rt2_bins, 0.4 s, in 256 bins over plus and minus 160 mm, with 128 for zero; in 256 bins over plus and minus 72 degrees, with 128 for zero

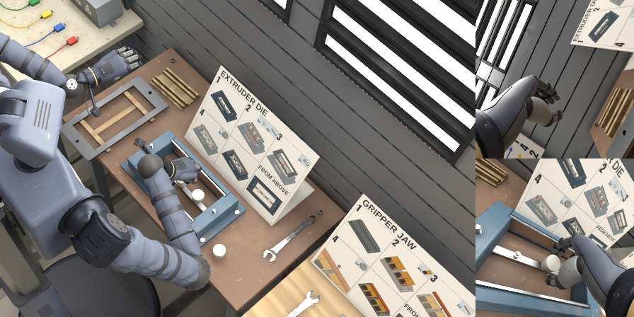R 426 -37 919, 0 -2 -100, 99 -13 0, 47, tips 13 16 124, 24 78 125, 6 78 125, -10 41 62, -22 40 56. L 517 318 1053, 79 21 -58, -60 43 -67, 20, tips 15 -29 124, 21 -64 125, 4 -64 125, -12 -65 121, -28 -66 109. Base. Camera -118 -780 2677, 36 34 -87, 76 -65 6

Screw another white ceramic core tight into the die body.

0 128 129 127 129 128 136 143 128 130 128 128 126 128 128 126 128 128 128 131 128 127 130 128 128 128 128 128 128 202 128 128 128 128 128 128 128 128 128 128 128 128 128 128 128 128 128 128
